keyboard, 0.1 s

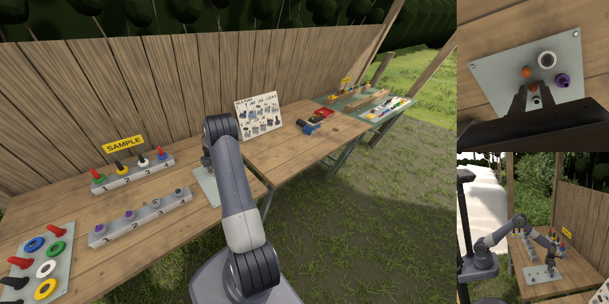R -98 704 618, 0 100 0, 84 0 54, 28. Base. Camera 1579, 0 67 74, 100 0 0

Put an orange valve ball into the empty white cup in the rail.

> x16
